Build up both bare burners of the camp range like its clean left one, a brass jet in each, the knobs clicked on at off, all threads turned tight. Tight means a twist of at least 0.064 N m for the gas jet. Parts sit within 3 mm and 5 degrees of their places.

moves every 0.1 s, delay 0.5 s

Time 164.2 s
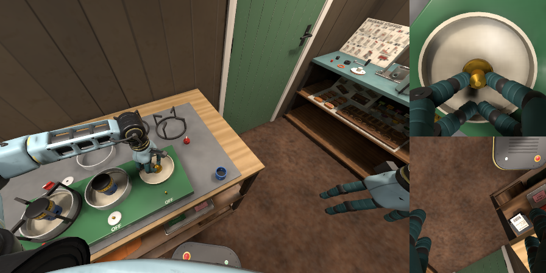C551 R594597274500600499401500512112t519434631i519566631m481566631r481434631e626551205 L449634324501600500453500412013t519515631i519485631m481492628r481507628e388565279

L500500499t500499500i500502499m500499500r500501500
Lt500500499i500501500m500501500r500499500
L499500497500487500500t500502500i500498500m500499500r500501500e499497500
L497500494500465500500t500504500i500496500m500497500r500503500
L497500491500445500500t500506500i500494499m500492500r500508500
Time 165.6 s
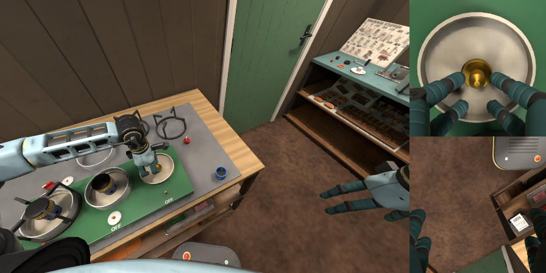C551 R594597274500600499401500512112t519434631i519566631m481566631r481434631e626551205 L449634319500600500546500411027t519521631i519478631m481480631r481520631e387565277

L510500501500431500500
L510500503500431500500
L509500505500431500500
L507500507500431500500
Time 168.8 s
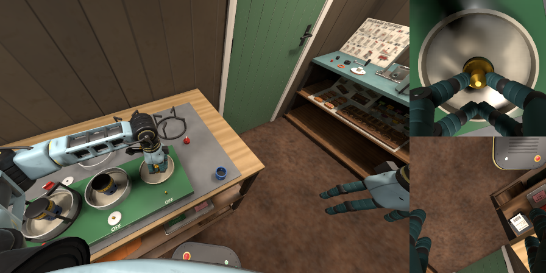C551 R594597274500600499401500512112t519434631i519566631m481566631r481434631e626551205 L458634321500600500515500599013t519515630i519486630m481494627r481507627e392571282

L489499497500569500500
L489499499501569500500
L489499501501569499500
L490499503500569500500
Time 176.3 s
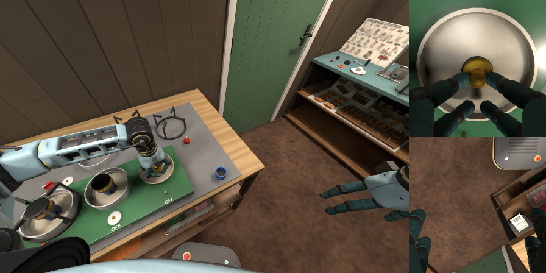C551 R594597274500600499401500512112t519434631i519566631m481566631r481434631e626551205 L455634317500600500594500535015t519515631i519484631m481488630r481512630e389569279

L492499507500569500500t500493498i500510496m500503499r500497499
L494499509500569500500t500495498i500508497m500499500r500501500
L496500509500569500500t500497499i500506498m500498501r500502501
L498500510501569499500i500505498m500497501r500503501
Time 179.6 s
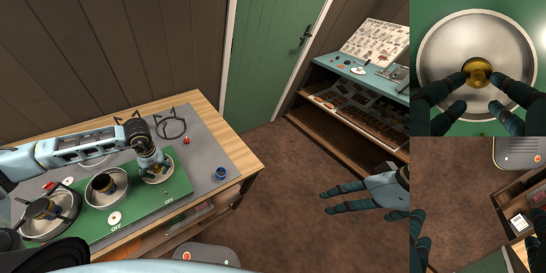C551 R594597274500600499401500512112t519434631i519566631m481566631r481434631e626551205 L456635318501600499575500566026t519521631i519479631m481479631r481521631e390570280

L498500510499431500500
L495499509499431500500
L493499508500431500500
L491500506500431501500
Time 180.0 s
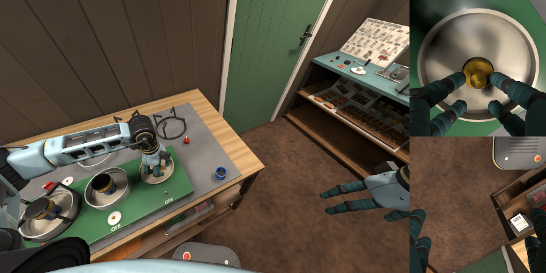C551 R594597274500600499401500512112t519434631i519566631m481566631r481434631e625551205 L458634321501600500510500600026t519521631i519479631m481479631r481521631e392571282

L490500504500431500500
L489500502499431500500e496500495
L489500500500435500500
L492500500500455500500
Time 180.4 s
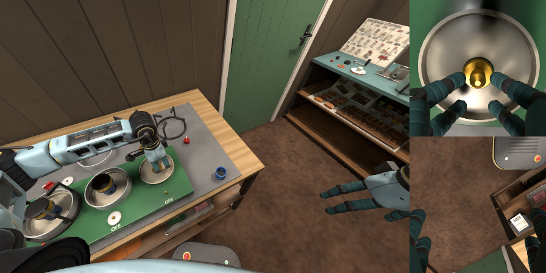C551 R594597274500600499401500512112t519434631i519566631m481566631r481434631e625551205 L456634325501600500431501573026t519521631i519479631m481479631r481521631e393574282

L496500499500478500500
hold
L500499499500499500500
hold
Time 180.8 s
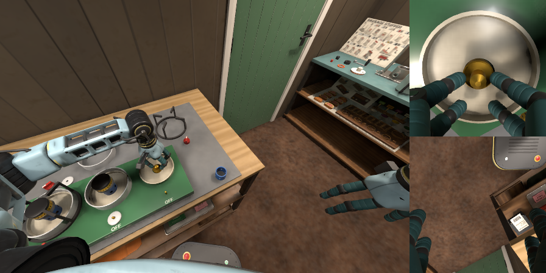C551 R594597274500600499401500512112t519434631i519566631m481566631r481434631e626551205 L453634326501600500400501497026t519521631i519479631m481479631r481521631e392574280

hold
Lt500494500i500505500m500504501r500496501
hold
Lt500494499i500505500m500504500r500496500
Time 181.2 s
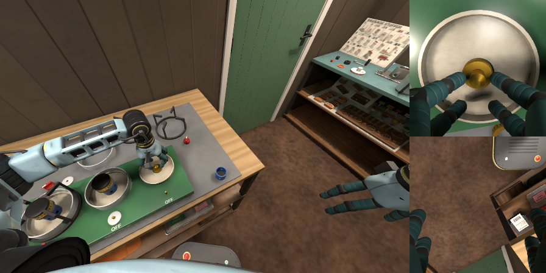C551 R594597274500600499401500512112t519434631i519566631m481566631r481434631e626551205 L452634326501600500403500477026t519521631i519479631m481479631r481521631e391574279

Lt500494500i500505500m500506500r500495500
Lt500499500i500505500m500506500r500494500
Li500500499
Li500500499m500505500r500495500
Lm500506500r500494500
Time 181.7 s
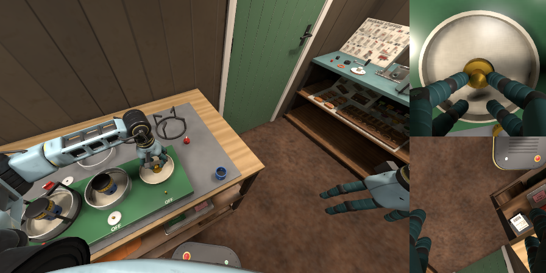C551 R594597274500600499401500512112t519434631i519566631m481566631r481434631e626551205 L452634326501600500403500478017t519516631i519483631m481482631r481517631e392574279

Lm500506500
Lm500506500r500494500
Lt500496498i500503499m500503498r500497498
Lt500492497i500510497m500508495r500491495
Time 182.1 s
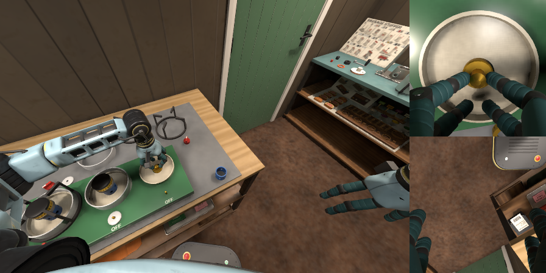C551 R594597274500600499401500512112t519434631i519566631m481566631r481434631e626551205 L452634326500600500403500478016t519516632i519484631m481488631r481512631e392574279

Lt500488495i500516494m500514492r500486492
Lt500488495i500517493m500515492r500485492
L500500499500504500500
L504499499500523500500
L507499499500545500500
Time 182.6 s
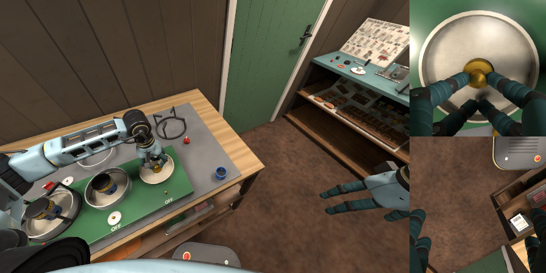C551 R594597274500600499401500512112t519434631i519566631m481566631r481434631e626551205 L452635326501600500403500478014t519515631i519485631m481494630r481506630e392574279

L510499498500561500500
L510499496501567500500
L510499493501568500500
L508499491501568500500
L506499490500568500500
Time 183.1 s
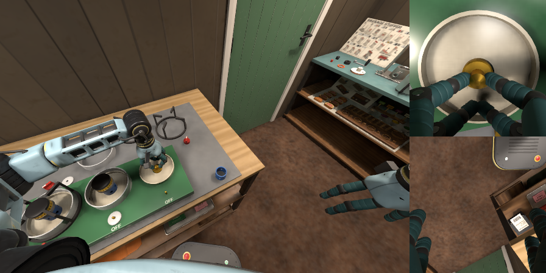C551 R594597274500600499401500512112t519434631i519566631m481566631r481434631e626551205 L453635326500600500400500493012t519514630i519485630m481495630r481506630e392574280

L504499489500568500500e499493502
L502499488500568500500e497492500
L500499487500568500500e496492499
L497499488500568500500
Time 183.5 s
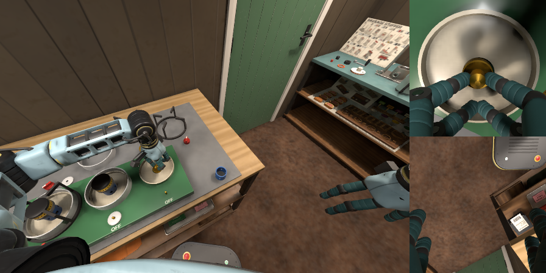C551 R594597274500600499401500512112t519434631i519566631m481566631r481434631e626551205 L456635325500600500426500568012t519514630i519485630m481495630r481506630e393574282

L495499488500568500500
L493499490500568499500
L491499491500567500500
L490499493500567500500
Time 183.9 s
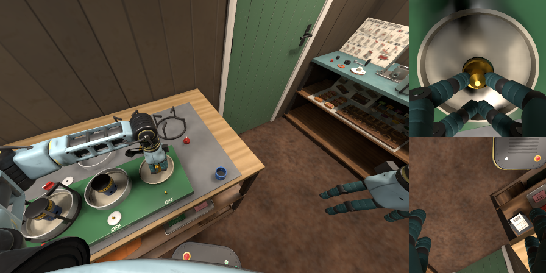C551 R594597274500600499401500512112t519434631i519566631m481566631r481434631e625551204 L458635321500600500512500599012t519514630i519485630m481495630r481506630e392572282

L489499495501568500500
L489499498500568500500
L489499499500565500500
L492499500500545500500
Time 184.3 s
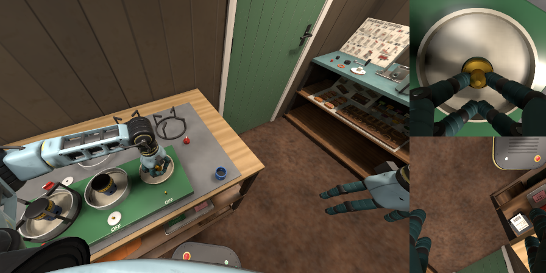C551 R594597274500600499401500512112t519434631i519566631m481566631r481434631e625551204 L456635318501600500576500565012t519514630i519485630m481495630r481506630e390569280

hold
L499500501
hold
hold
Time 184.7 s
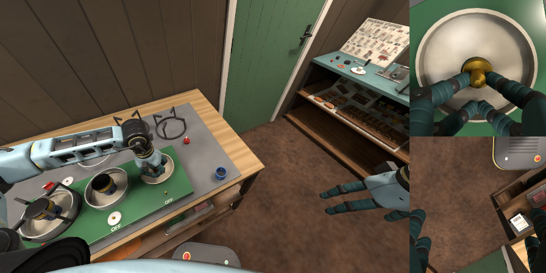C551 R594597274500600499401500512112t519434631i519566631m481566631r481434631e625551205 L453635317500600500599500488012t520514630i519485630m481495630r481506630e388567278

Lt499488496i501519491m500517491r500484491
L499500501501504500500t499487495i501521490m500518489r500482489
L497500503501522500500i501521490m500519489r500481489
L494500505500543500500
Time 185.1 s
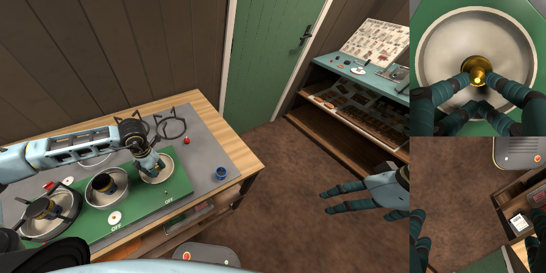C551 R594597274500600499401500512112t519434631i519566631m481566631r481434631e626551205 L451635317500600499591500460012t519514630i519486630m481495630r481506630e387567278

L494499508500557499500i501521490e499494501
L495499509500559499500e500494502
L499499508501542499500e500496502
hold
hold
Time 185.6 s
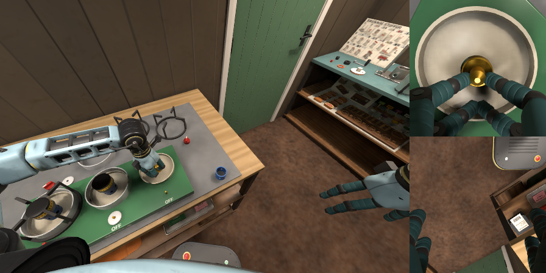C551 R594597274500600499401500512112t519434631i519566631m481566631r481434631e626551205 L450635317500600500580500440011t519513630i519486630m481495630r481505630e387566277

hold
hold
L502499500500500500500
hold
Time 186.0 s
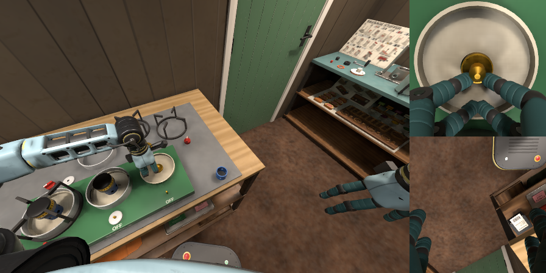C551 R594597274500600499401500512112t519434631i519566631m481566631r481434631e627551205 L448635319500600499538499408007t518511630i519488629m481495630r481505630e387564277

hold
L504499500
Lt500491496i500515492m500517490r500483490
Lt500496498i500507497m500508496r500492496
Lt500501500i500499500m500499500r500501500
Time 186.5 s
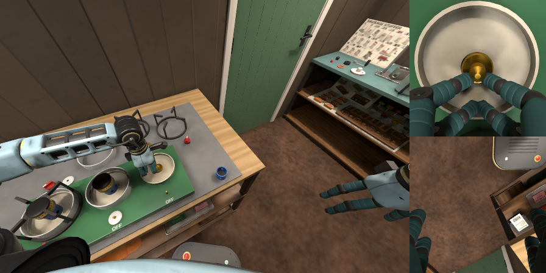C551 R594597274500600499401500512112t519434631i519566631m481566631r481434631e626551205 L448635319500600499536499407006t518511630i519489629m481495630r481505630e387564277

Lt500503500i500497500m500496500r500504500
Lt500504500i500496500m500495500r500505500
Lt500509500i500492500m500487500r500513500
Lt501510501i500490501m500488501r500512501
Lt501507501i500491501m500490501
Lt501501501i500498501
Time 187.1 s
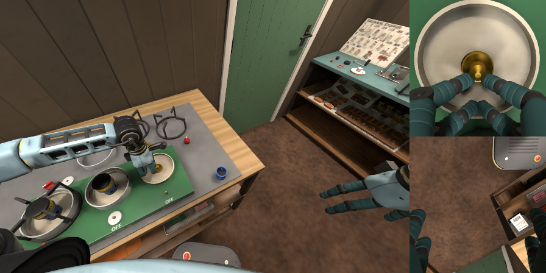C551 R594597274500600499401500512112t519434631i519566631m481566631r481434631e626551205 L447635319500600499536499407008t518512630i519488630m481493630r481507630e387564277

hold
hold
hold
Li500501500
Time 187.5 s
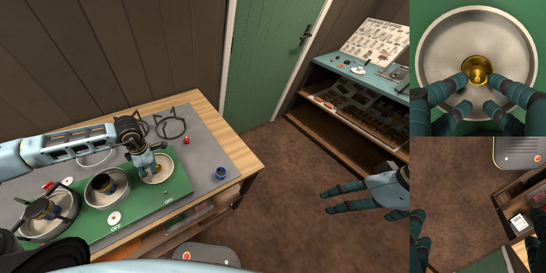C551 R594597274500600499401500512112t519434631i519566631m481566631r481434631e625551205 L448634319500600499536499407026t518522630i519479630m481482631r481518630e386564277

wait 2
L501492500
L501481501t500498500i500502500m500502500r500499500
L492471505501495500500i500504499m500504499r500496499
L477467509501488500500t500499500i500501500m500501500r500499500
L459473514500480500500t500497499i500505499m500505499r500495499
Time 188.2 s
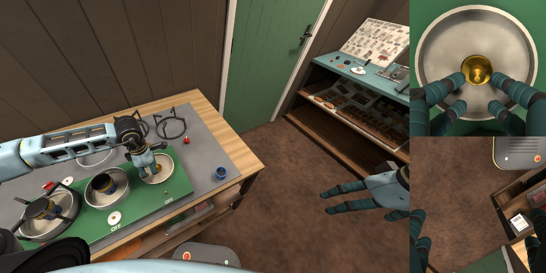C551 R594597274500600499401500512112t519434631i519566631m481566631r481434631e626551205 L448634319500600499536499407026t519521631i519479631m481479631r481520631e386564277

L447482518500475500500t499500500i500500501m500500501r500501500
L441492520500472500500r500501501
L439499521500471500500t500501501r500502501
L439504520500470501500i500499500m500499500
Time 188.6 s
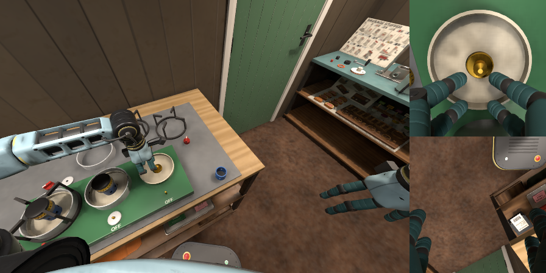C551 R594597274500600499401500512112t519434631i519566631m481566631r481434631e625551205 L445626321500600500541500409022t519519631i519481630m481481631r481518630e384561275

L439506520500470501500
L440510520500471501500
L443513519501473501500
L454519515501478501500
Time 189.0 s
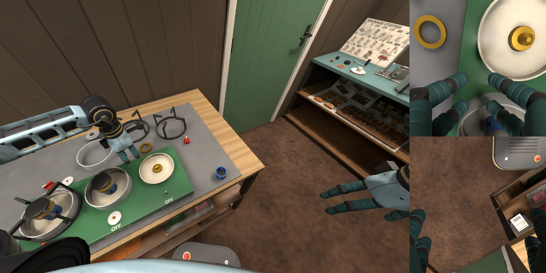C551 R594597274500600499401500512112t519434631i519566631m481566631r481434631e626551205 L426622328501600500569499427022t518519631i519481631m481482631r481519631e380557267

L469523510501485501500
L484519505501492501500
L494511501
hold
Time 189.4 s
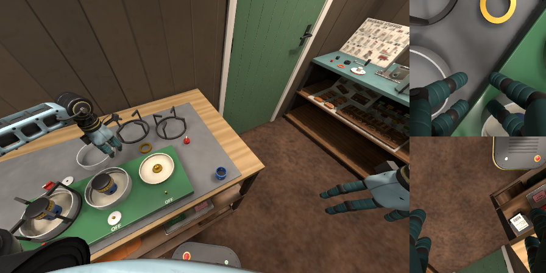C551 R594597274500600499401500512112t519434631i519566631m481566631r481434631e626551205 L404625336501600500590499456022t519519631i519481631m481481631r481519631e379557265

hold
hold
hold
hold
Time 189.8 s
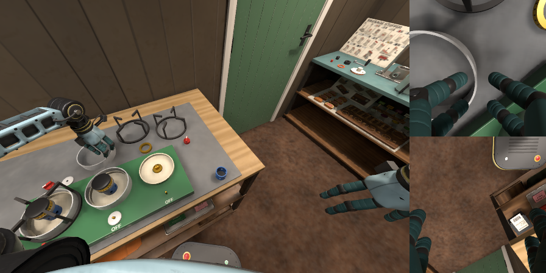C551 R594597274500600499401500512112t519434631i519566631m481566631r481434631e626551205 L396632339501600500595499469022t519519631i519481631m481481631r481519631e380558266

L499505499
L498512498499500500500
L497519497
L498522498
L499520499
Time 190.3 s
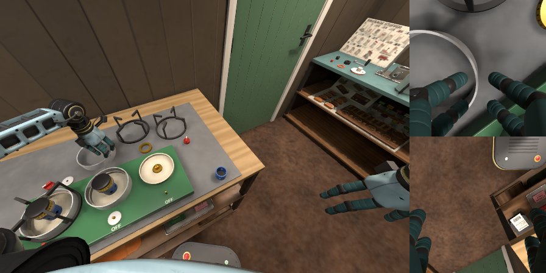C551 R594597274500600499401500512112t519434631i519566631m481566631r481434631e626551205 L396632339500600501595500469022t519519631i519481631m481481631r481519631e380558266

L500515499
L500509499
hold
hold
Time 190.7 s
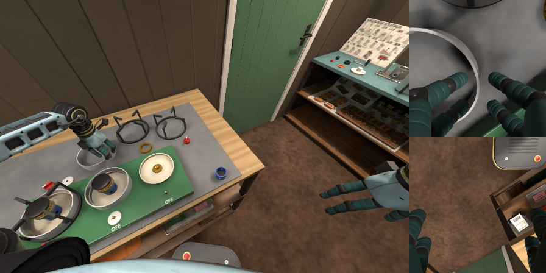C551 R594597274500600499401500512112t519434631i519566631m481566631r481434631e626551205 L395638338500600499595500469022t519519631i519481631m481481631r481519631e380560267

Lt500494500i500505500m500505500r500495500
hold
Lt500494500m500505500r500495500
Lt500494500i500505500m500505500r500495500
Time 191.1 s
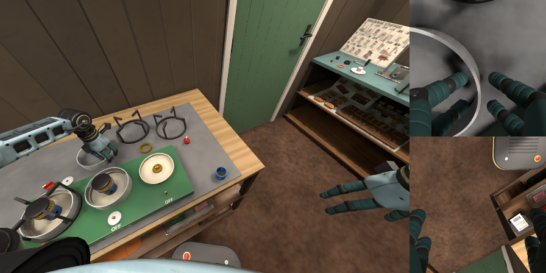C551 R594597274500600499401500512112t519434631i519566631m481566631r481434631e626551205 L395642338500600499595500469022t519519631i519481631m481481631r481519631e381561268

Lt500494500i500505500m500505500r500495500
Lt500494500i500505500m500505500r500495500
Lt500494500i500505500m500505500r500495500
Lt500499500i500505500m500505500r500495500
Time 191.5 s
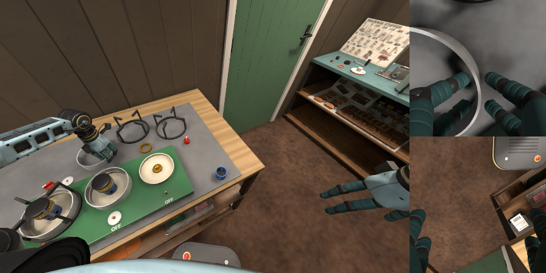C551 R594597274500600499401500512112t519434631i519566631m481566631r481434631e626551205 L395642338500600500595500469012t519514631i519485631m481485631r481515631e381561268

Li500500499m500505500r500495500
Lt500488494i500516492m500516492r500485492
Lt500477486i500530480m500530480r500471480
Lt500470479i500539469m500539467r500461467
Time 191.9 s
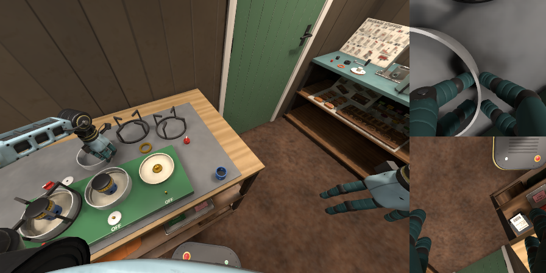C551 R594597274500600499401500512112t519434631i519566631m481566631r481434631e626551205 L395642338500600500595500469001t519507632i519490631m481491631r481509631e381561268

L500497499t500472481r500463469
L501488498
L503476498t499473482
L511462497500498501500
L521454496500496502500
L535454494501493502500
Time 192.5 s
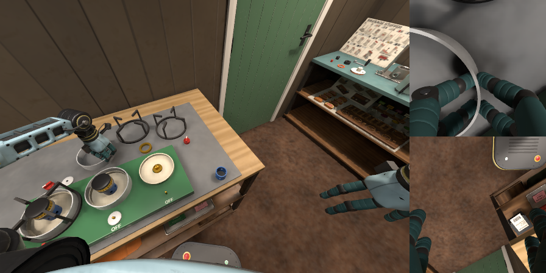C551 R594597274500600499401500512112t519434631i519566631m481566631r481434631e626551205 L395642338500600500595500469000t519505630i519492630m481494631r481506630e381561268

L546460491501490503500
L556470490500488503500e504498511
L561479489500488503500e509502520
L564487489500488503500e512504525
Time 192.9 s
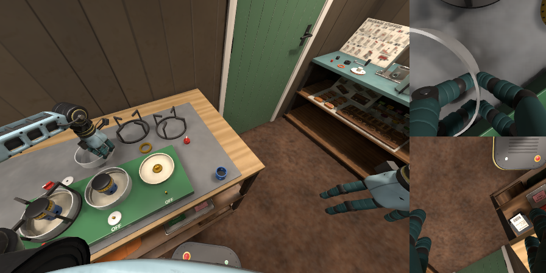C551 R594597274500600499401500512112t519434631i519566631m481566631r481434631e626551205 L399631338499600500596501471000t519505630i519492630m481494631r481506630e380558265

L566493488500487504500
L566498488500487504500
L566501488500487503500
L565503488500487503500
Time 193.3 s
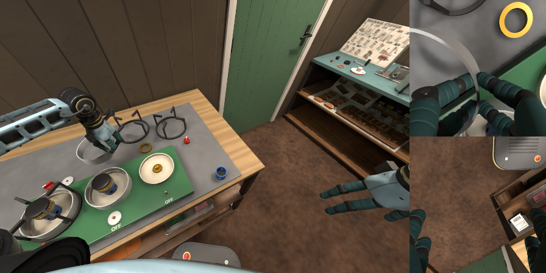C551 R594597274500600499401500512112t519434631i519566631m481566631r481434631e626551205 L416619335496600501599504484000t519505630i519492630m481494631r481506630e381557268

L565504488500487503500
L563507488499487503500
L559511489499488503500
L546516491499491502500e536511525
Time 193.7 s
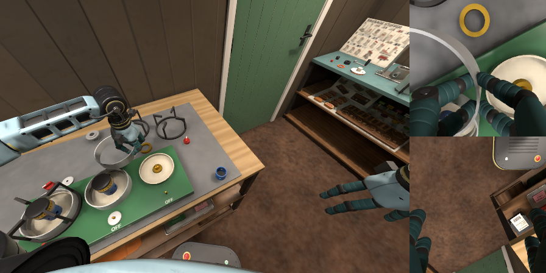C551 R594597274500600499401500512112t519434631i519566631m481566631r481434631e626551205 L440618331491600500600509500000t519505630i519492630m481494631r481506630e388561280

L532518493500494502500
L516514496
hold
hold
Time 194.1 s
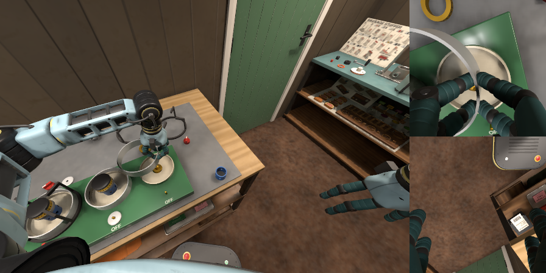C551 R594597274500600499401500512112t519434631i519566631m481566631r481434631e625551205 L462621327487599497598513515000t519505630i519492630m481494631r481506630e401566293

Lt499474483m500538467r500464470
hold
hold
L499504500501500498500
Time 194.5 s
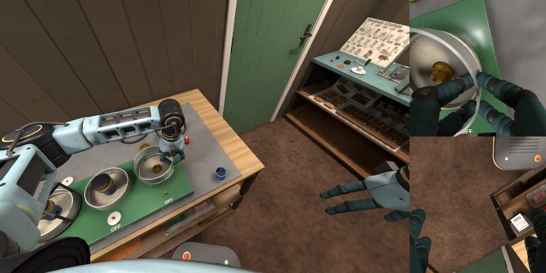C551 R594597274500600499401500512112t519434631i519566631m481566631r481434631e625551204 L470626325485599496597515521000t519505630i519492630m481494631r481506630e408569297

L498508501501500496500
L497511501
L498511500
L499511499
L500510499
